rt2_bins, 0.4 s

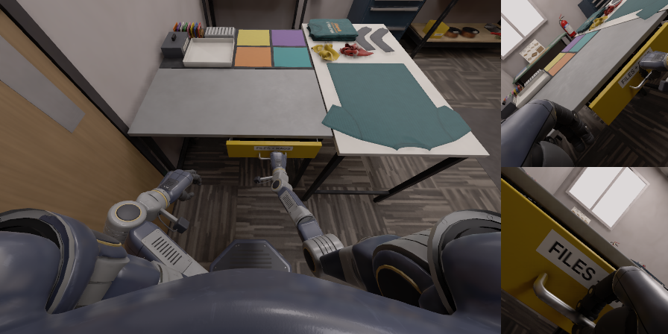R 592 -117 659, 57 -1 -82, 82 0 57, 0, tips 16 41 123, 22 53 124, 8 50 124, -10 42 56, -22 42 51. L 326 191 893, 24 -8 -97, -91 34 -26, 27, tips 15 -26 124, 23 -68 126, 6 -68 126, -10 -40 66, -22 -39 60. Base. Head 0 60. Camera 100 -1 1430, 50 0 -87, 0 -100 0

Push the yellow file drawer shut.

0 134 128 128 128 128 128 254 128 128 128 128 128 128 128 128 128 128 128 128 128 128 128 128 128 128 128 128 128 183 128 128 128 128 128 128 128 128 128 128 128 128 128 128 128 128 128 128 128 128
